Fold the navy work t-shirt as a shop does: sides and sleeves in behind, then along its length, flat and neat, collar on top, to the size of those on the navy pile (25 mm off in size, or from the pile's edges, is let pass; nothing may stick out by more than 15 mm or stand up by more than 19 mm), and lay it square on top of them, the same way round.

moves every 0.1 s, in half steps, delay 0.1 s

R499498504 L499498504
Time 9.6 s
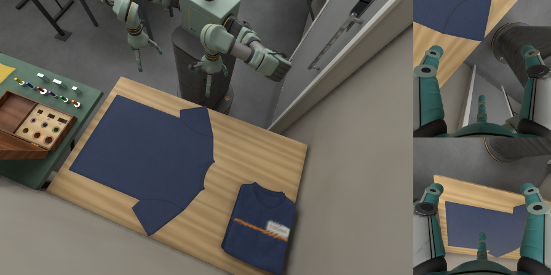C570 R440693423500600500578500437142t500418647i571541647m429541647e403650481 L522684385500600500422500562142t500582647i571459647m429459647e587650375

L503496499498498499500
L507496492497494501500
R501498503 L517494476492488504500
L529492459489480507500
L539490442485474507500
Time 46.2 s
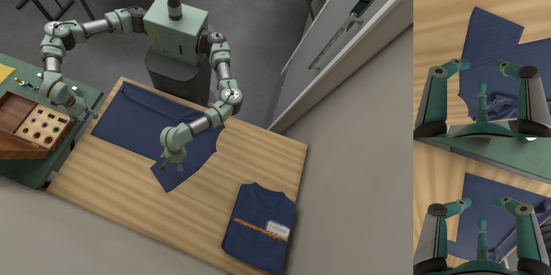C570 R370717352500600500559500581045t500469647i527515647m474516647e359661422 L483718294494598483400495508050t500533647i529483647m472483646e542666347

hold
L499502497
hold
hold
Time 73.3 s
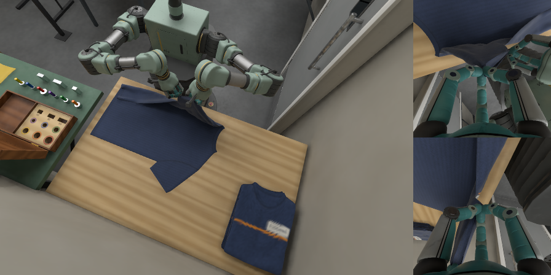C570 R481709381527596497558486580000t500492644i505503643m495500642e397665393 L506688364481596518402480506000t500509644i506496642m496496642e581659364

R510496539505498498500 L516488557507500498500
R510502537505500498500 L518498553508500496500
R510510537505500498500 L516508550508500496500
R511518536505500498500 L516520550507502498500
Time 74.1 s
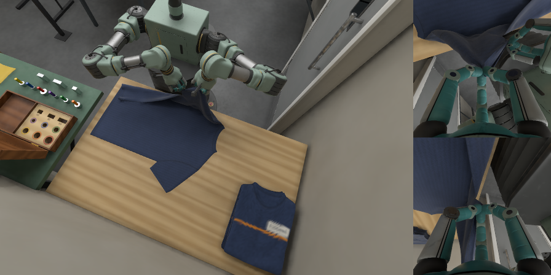C570 R485714392529596503556481580000t500492644i505503643m495500642e399670391 L513694380484595526402482506000t500509644i506496642m496496642e587663367

R508524526505500498500 L517536538505500498500
R507520522 L513536534
R507518517 L511532529504500499500
R504514514 L509524522
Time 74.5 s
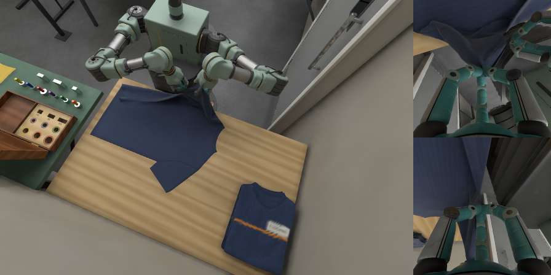C570 R486718396530595505556478580000t500492644i505503643m495500642e400674390 L515700386485595528402483505000t500509644i506496642m496496642e590667369

R503508510 L505516515503500499500
R500504506501500498500 L501508509
hold
L499500504
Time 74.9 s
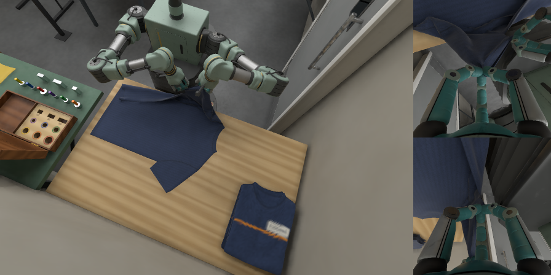C570 R487719397530595505556478580000t500492644i505503643m495500642e400676390 L516702388485595529402483505000t500509644i506496642m496496642e591668370

hold
hold
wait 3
R498496499 L496494499
R497492497 L496490494
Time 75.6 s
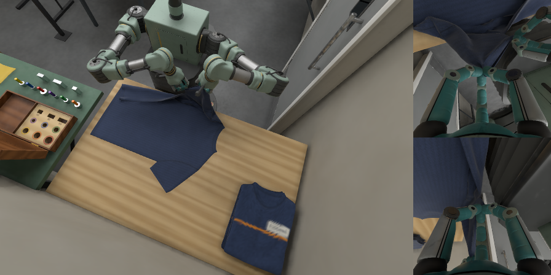C570 R487719397531595506556477580000t500492644i505503643m495500642e400676390 L516703388485595529402483505000t500509644i506496642m496496642e591668370

R495486490502500501500 L491482484e491488495
R491482484503500499500 L488478475503502499500
R488480475504498499500 L482474460
R483480469505498498500 L479476450505502498500
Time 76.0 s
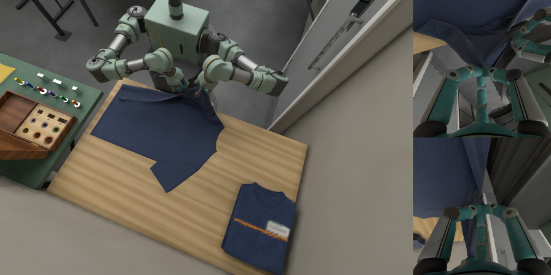C570 R486717395531595507556476579000t500492644i505503643m495500642e399675390 L515700384486594530402484505000t500509644i506496642m496496642e589666368

R482482462505500498500 L476480441505500498500
R482488460505500498500 L475488438
R483494458505500498500 L473496438503500497500
R482502460505498498500 L473506438503500497500
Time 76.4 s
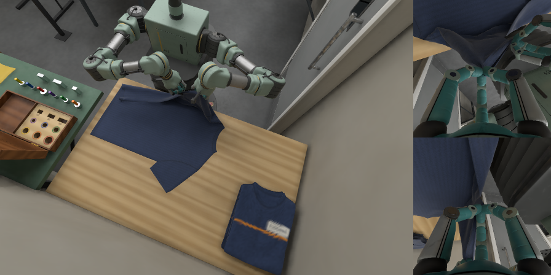C570 R483715387532594510555473579000t500492644i505503643m495500642e397674391 L511698373487594533401485505000t500509644i506496642m496496642e583665364

R482508460505500498500 L475514438503502497500
R482514462505500498500 L476524441505500498500
R483518462505500498500 L477530443
R483520464505498498500 L477534445503500499500
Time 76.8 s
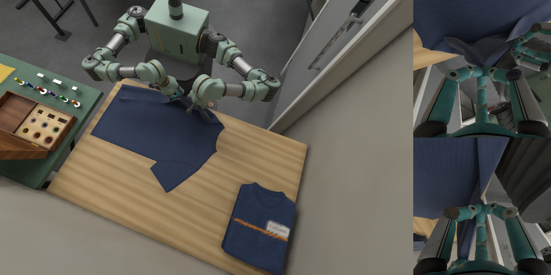C570 R481717381533593513554470578000t500492644i505503643m495500642e395676392 L507700364489593536401486505000t500509644i506496642m496496642e578665360

R485524465504498499500 L478536448503500499500
R484526467504500499500 L479538450503502497500
R485526469504500499500 L480540453503502497500
R485528469505500498500 L480542455503502497500
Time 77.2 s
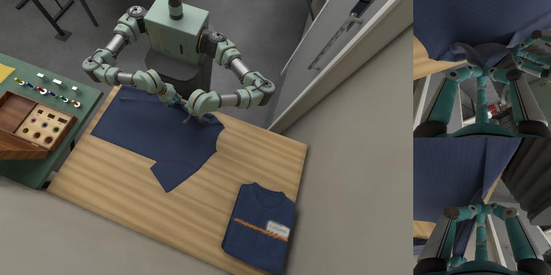C570 R478721375534593517554467578000t500492644i505503643m495500642e394678392 L503707354490592538401487505000t500509644i506496642m496496642e572667357

R487528470505500498500 L482542455504500499500
R486528472505500498500 L481544457504500499500
R488530473505500498500 L483546458505500498500
R488530475505498498500 L483546458
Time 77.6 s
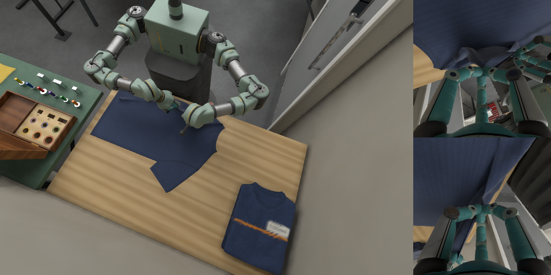C570 R476726370535592520553463576000t500492644i505503643m495500642e394682392 L500715347491591541401488505000t500509644i506496642m496496642e567670354

R488532475505498498500 L483548458503500497500
R488532475505500498500 L482550460
R488534475505500498500 L483552462503500497500
R490534475505500498500 L485554465503500497500
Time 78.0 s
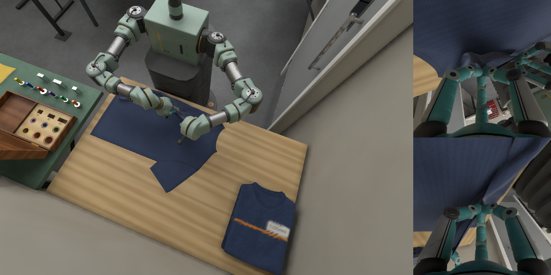C570 R474732365536590523552460575000t500492644i505503643m495500642e395685391 L498723339492590543401489505000t500509644i506496642m496496642e561673351

R489536477 L486556468505500498500
R489538482504500499500 L485556469
R491534484504500499500 L490552475503502499500
R493528489 L491544482
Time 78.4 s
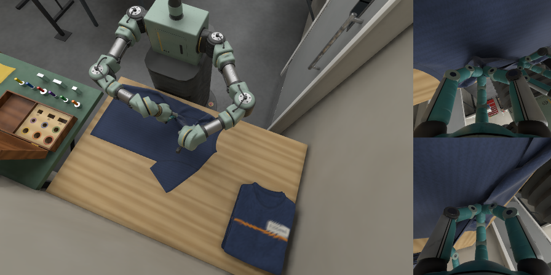C570 R472738361537589526551457574000t500492644i505503643m495500642e397688391 L495733333494589546401490505000t500509644i506496642m496496642e555678349

R496520494503500499500 L495532490501500498500
R497514497 L496520494
hold
L498502499500500500500
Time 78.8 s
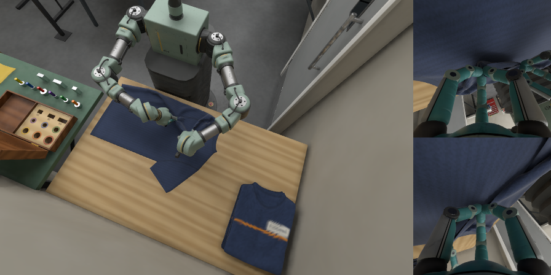C570 R472742359538589528551455574000t500492644i505502643m495500642e397690391 L494739331495588546401491505000t500509644i506496642m496496642e553680348

L499498502
hold
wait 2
R499500504 L497500501
R497502503 L497506501
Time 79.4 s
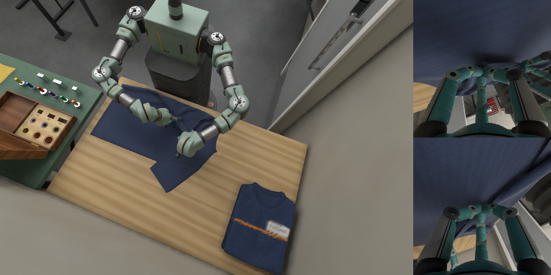C570 R472742359537589527551456574000t500492644i505502643m495500642e398690391 L494739331495588546401491505000t500509644i506496642m496496642e552680348

R496508501 L496514499
R494514498 L496522499
R494518498 L495528496
R494520498 L495528496
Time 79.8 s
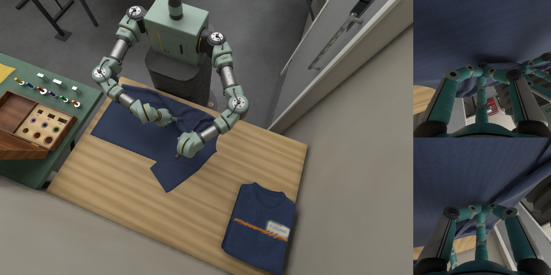C570 R471744358538589527551456574000t500492644i505502643m495500642e397692391 L494742330495588546401491505000t500509644i506496642m496496642e551682347

R494516500 L497524497
R496510501i476487480 L498514499m521514482
R497504501500498500500t500514491i483491487m517493488 L499506502t500486492i484510489m515510489
Rt500501499i498499498m502502499 Lt500499499i498502499m500501499
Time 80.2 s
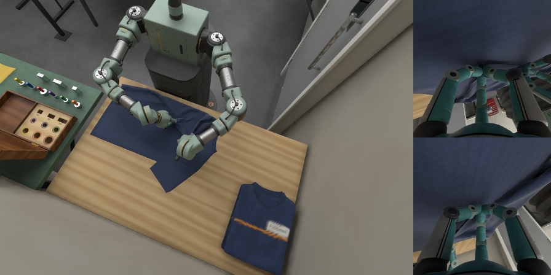C570 R470747358538588528551455574000t500492644i505503643m495500642e398693391 L494746329495588546401491505000t500509644i506496642m496496642e550684347

Rt500491502i509506503m491508504 L499498502t500508502i509495504m489495504
R499496504t500491503i512506504m489510505 Lt500510503i511494505m487494505
Ri512506504m489509505 Lt500510502i512493504m486493505
Ri506503502m495504502 Lt500504501i506497502m494497502
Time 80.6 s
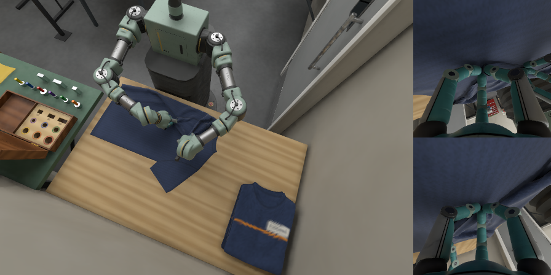C570 R470747358537588528550455574014t500484646i512507645m487507645e398693391 L494747329495588546401491505017t500517646i514492646m486492645e550684347

Li501499500
Rt500499500 Lm501501500
Ri499500500 Lt500499500
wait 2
R494490498t500498500i502501500m498501500 L496490499t500501500i501500500m499499500
R490478492t500496500i504502500m497502500 L494482494t500504500i504498500m496498500
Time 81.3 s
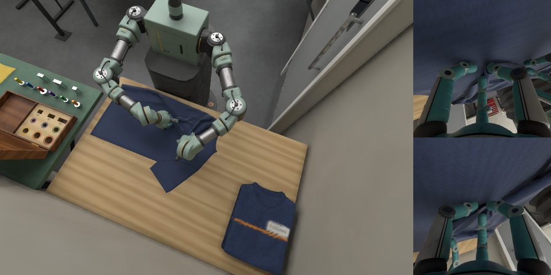C570 R470747358537588528550455574020t500482647i515509647m484509646e398693391 L494747329495588546401491505023t500519646i517490647m483491647e550684347

R481460483t500491500i508504500m493504500 L491468482t500506500i505497500m495497500
R472444477 L492454474t500504500i503498500m497498500
R459430484494500506500 L501444473494500500500t500505500i505497500m495497500
R444424495488500515500 L514438477488500498500
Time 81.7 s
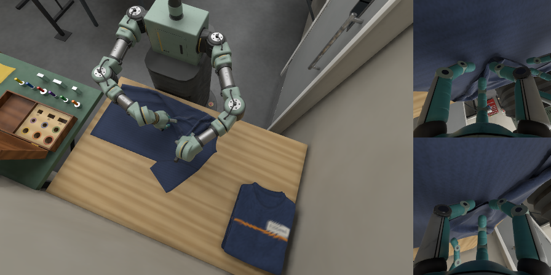C570 R467741355537589528550455574035t500474647i522513647m478513646e397687391 L492742325494588546401491505032t500525647i521488647m479488647e547680346

R424424518484500522500 L532434481482500498500t500503500
R407430535481500525500m499500500 L545434486475500498500
R396442549481500525500 L555438487472500496500
R392456555481500525500t500501500e419450550 L560446491472500496500t500501500i501500500
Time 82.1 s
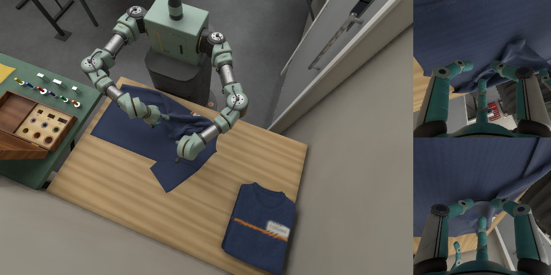C570 R454729357526595519555469577037t500473647i523513647m477513647e386674396 L498732321495593536400492506040t500528647i524486647m476486647e554673349

R394472554486500521500 L561458494472498495500
R397482551490500516500i499500500m501500500 L562470498476494496500t500502500i502499500m498499500
R400490550492500512500 L561482502479488495500t500502500
R400492550492500510500 L563488507482482496500t500504500i503498500m496498500
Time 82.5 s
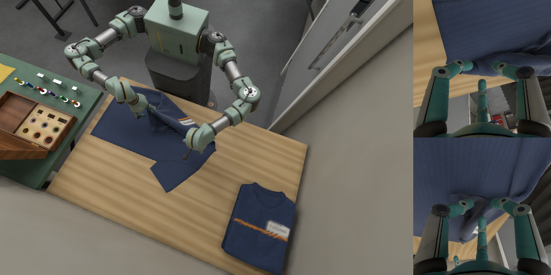C570 R436725365515598511558482579037t500474647i523513647m477513647e372669406 L508725320497598521400496505042t500529647i525486647m475486647e566669353

R399494552492500510500t500504499i496497499m504497499 L564490512485476495500t500503500
R399494554494500511500t500502500i499499500m501499500 L567492519487474495500t500504500i503498500m497498500
R398494556494500511500t500504498i496497498m505497498 L570494524489474496500m498498500
R397496557494500511500t500499500i501500500m499500500 L572494529489474496500t500504500i504498500m497498500
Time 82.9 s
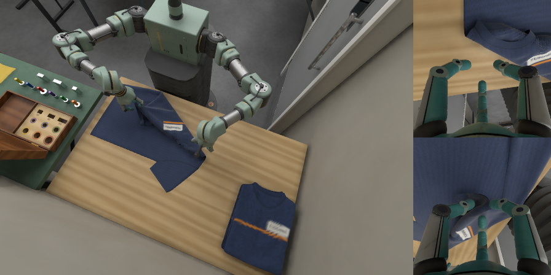C570 R419724373510599506559489580031t500476646i520512646m479512646e360667419 L519724321497599512400498492050t500533647i528484647m472484647e577669359

R395496559494500511500t500500501i501500501m500500501 L575494535487474495500
R397496559494500511500t500498501i502501501m498501501 L575494539487474495500t500503500i503498500m497498500
R404496558494500511500t500503499i496497499m505498499 L571496540489476496500
R416496553495500509500t500501500i500499500m501500500 L563496539491480497500i502499500m498499500
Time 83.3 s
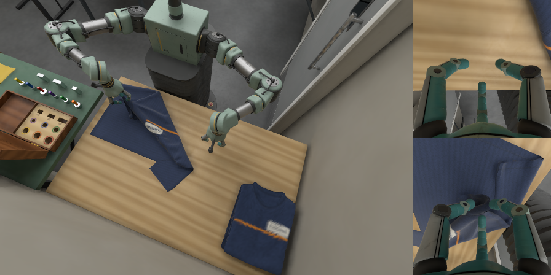C570 R402724383504600503560496580031t500476647i520512646m479512647e350665434 L532724326498600504403499477057t500537647i532482647m469482647e590671368

R435498541495500507500 L548498532493484495500t500501500
R454498528i503501501 L534498523495490496500
R475498517 L519498513
Ri502501501
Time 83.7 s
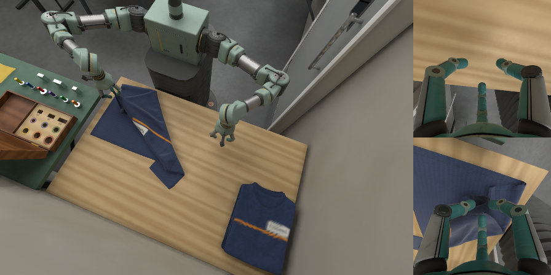C570 R391724389500600500560500580029t500477647i520511646m481512646e346666443 L541724331500600500405500469060t500538647i533481647m467481647e596673374

L503498503500498500500
hold
L499496502
Ri501501500
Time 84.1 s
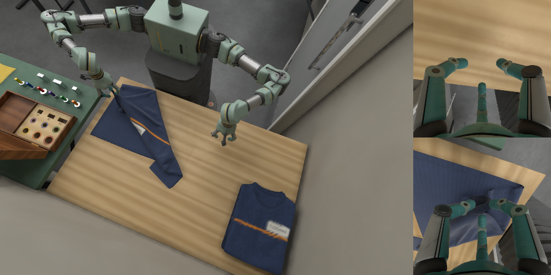C570 R391724390500600500560500580030t500477647i520512647m480512646e346666444 L541724331500600500405500468060t500538647i533481647m467481647e596673374

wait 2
R503494503
R507488505
R516478508
R526468509
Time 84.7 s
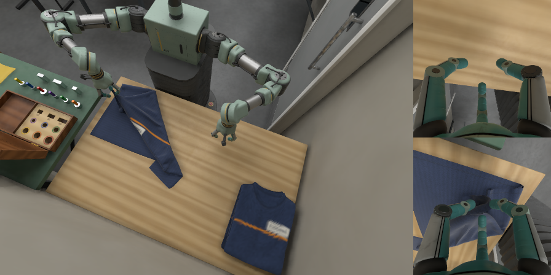C570 R392722390500600500560500580030t500477647i521512647m480512646e346665443 L541724331500600500405500468060t500538647i533481647m467481647e596673374

R538456511i500499500
R550448513
R558444516
R562442515
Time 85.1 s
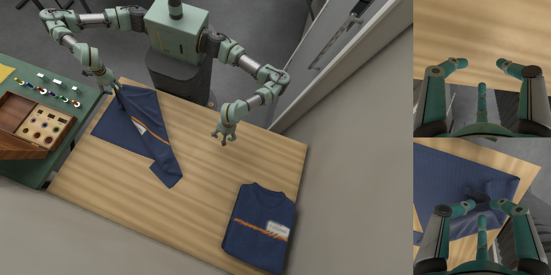C570 R398716391500600500560500580030t500477647i520512647m480512646e348660440 L541724331500600500405500468060t500538647i533481647m467481647e596673374

R565446514
R568450513
R570458512
R572462512
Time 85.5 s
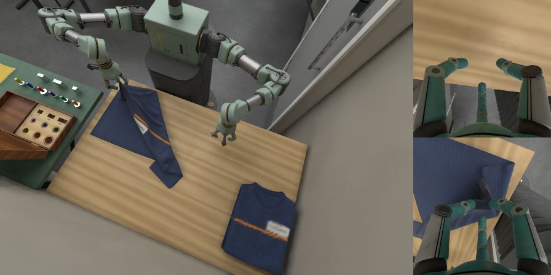C570 R411707393500600500560500580030t500477647i520511647m480512646e354655434 L541724331500600500405500468060t500538647i533481647m467481647e596673374

R574468511
R576474512
R579478511
R581478509
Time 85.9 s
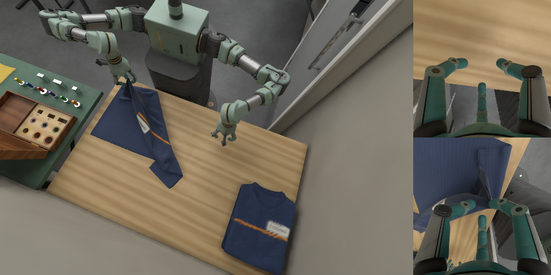C570 R422702395500600500560500580030t500477647i520511647m480512646e361651425 L541724331500600500405500468060t500538647i533481647m467481647e596673374

R585480506i499501500
R585480504
R586484502
R586486502
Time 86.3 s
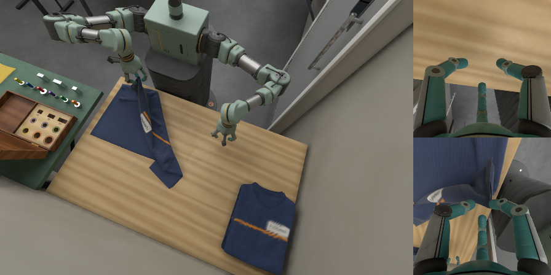C570 R436699395500600500560500580030t500477647i520512647m480512646e371648415 L541724331500600500405500468060t500538647i533481647m467481647e596673374

R585488500
R583490499
R580494496499500497500i500499500
R580500496498500495500
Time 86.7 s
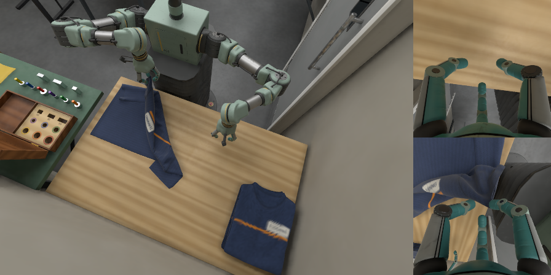C570 R450698394500600500560500580030t500477647i520512647m480512646e384645406 L541724331500600500405500468060t500538647i533481647m467481647e596673374

R579506493497500490500
R577512491495500490500
R574518488496500488500
R574524488495500490500
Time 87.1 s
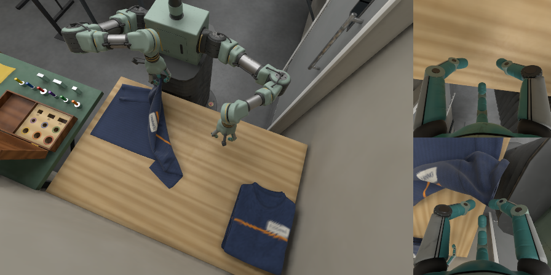C570 R464699393504600499560499580029t500477647i520511647m480512646e393647400 L541724331500600500405500468060t500538647i533481647m467481647e596673374

R574530488496500488500
R574536488495500490500
R571538484496500488500
R567540483495500490500
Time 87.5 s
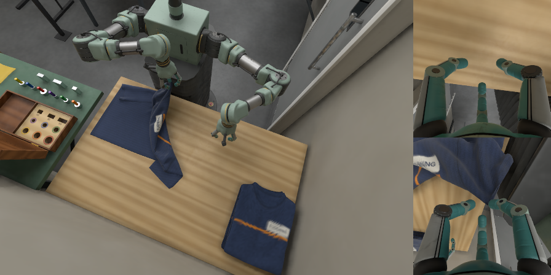C570 R477704390510599496560497580029t500477647i520511647m480512646e402653394 L541724331500600500405500468060t500538647i533481647m467481647e596673374

R558538484495500490500
R547532487
R532522492498500495500
R520514496
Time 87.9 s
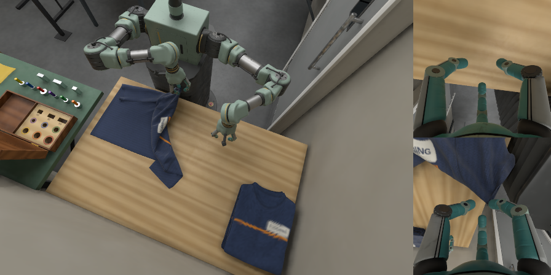C570 R487711387515599494559496580029t500477647i520511647m480512646e409658391 L541724331500600500405500468060t500538647i533481647m467481647e596673374

R511506500499500497500
hold
hold
hold
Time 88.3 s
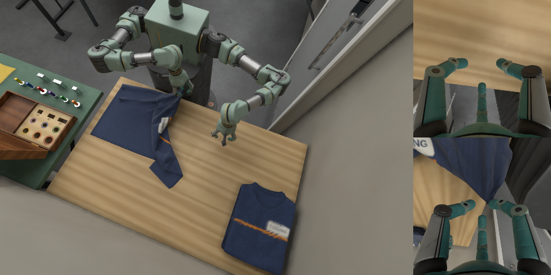C570 R489712386516599494559496580029t500477647i520511647m480512646e410659390 L541724331500600500405500468060t500538647i533481647m467481647e596673374

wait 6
L490496499
L479496493498500499500t500501500m499500500
L459494479496498501500
L439494468495496502500i501499500m499499500
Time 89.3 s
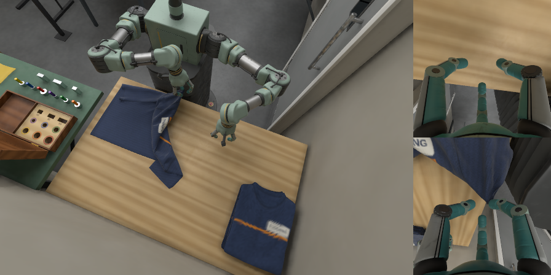C570 R489712386516599494559496580029t500477647i520511647m480512646e410659390 L539724330500600500405500468060t500538647i533481647m467481647e594672372

L418492457493494502500
L403492451493492502500t500501500m499499500
L396490447490492503500
L394492446490492503500t500502500i501499500m498499500
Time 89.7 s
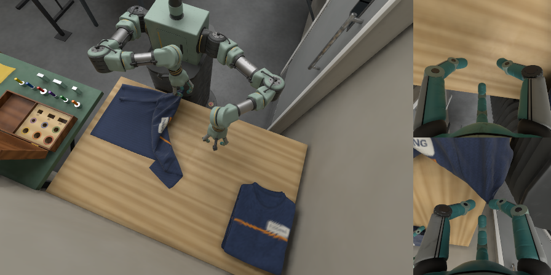C570 R489712386516599494559496580029t500477647i520511647m480512646e410659390 L526723322499600496407498464062t500539647i534480647m466480647e582670362

L394492444490494503500t500501500
L394492444490494503500t500501500i502499500
L394492444490492503500t500501500
L394490444489492502500
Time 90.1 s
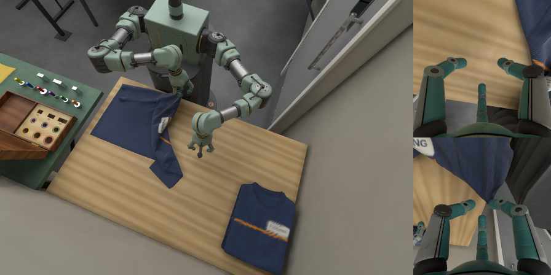C570 R489712386516599494559496580029t500477647i520511647m480512646e410659390 L508722312498600491408494461065t500540647i535480647m465480647e567669354

L394490446489492502500t500501500m499500500
L394490446489494502500t500502500i501499500m498499500
L396490447490494503500
L396492445490492503500i501499500
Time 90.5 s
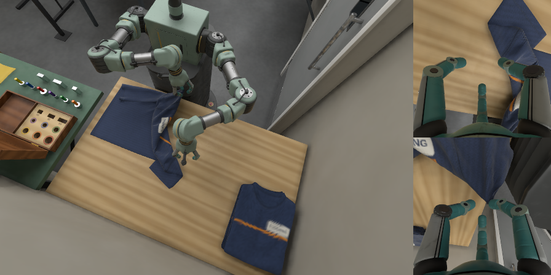C570 R489712386516599494559496580029t500477647i520511647m480512646e410659390 L488721301497599485410491457068t500542647i536479647m464479647e549668348

L403492449490492503500i501500500
L413494457490494503500
L435494469493496502500
L456494480
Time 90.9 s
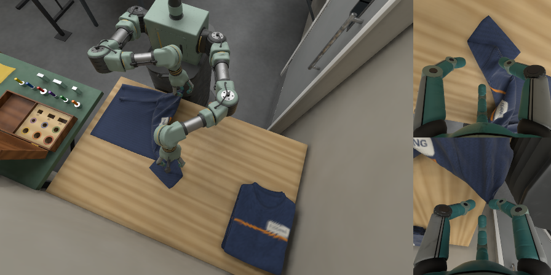C570 R489712386516599494559496580029t500477647i520511647m480512646e410659390 L474720293496598481412488454069t500543647i537479647m463479647e532668346

L478494490497498501500
hold
hold
hold
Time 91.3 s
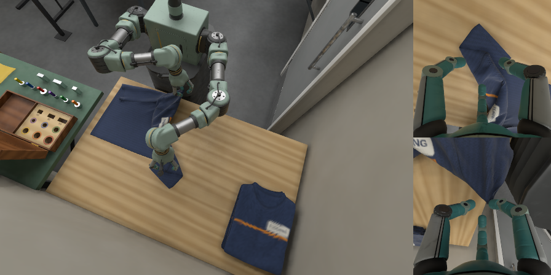C570 R489712386516599494559496580029t500477647i520511647m480512646e410659390 L470720291496598480413487453069t500543647i537479647m463479647e529668346

hold
L497502503t500499500m501500500
L495510502t500496500i497502500m503502500
L493522502503500499500t500493499i492505498m509505498
L490534499504500499500t500497500i497502500m503502500
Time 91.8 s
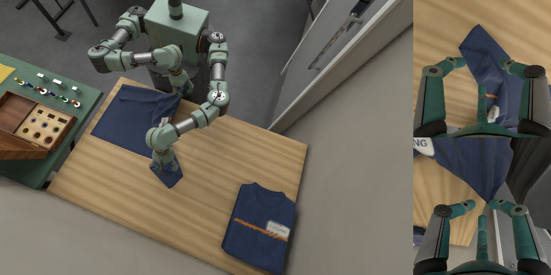C570 R489712386516599494559496580029t500477647i520511647m480512646e410659390 L470721291496598480413487453066t500541647i536480647m464479647e528669346

L488548498508500501500t500496500i496502500m504502500
L487556500508500501500t500493499i492504499m508505499
L487560500508500501500t500497500i498501500m502501500
L490562499508500501500t500496500i496502500m504502500
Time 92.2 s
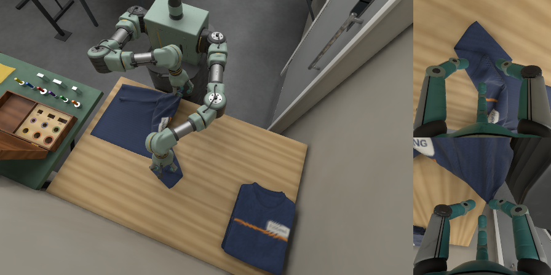C570 R489712386516599494559496580029t500477647i520511647m480512646e410659390 L468729290496599484413489453050t500534646i528484646m472484646e524675346

L492562499506500500500t500497501i498502501m502501501
L493562502i497502501m503502501
L495558502502500501500t500498500i499501500m501501500
L497550501t500492497i490506496m510506496
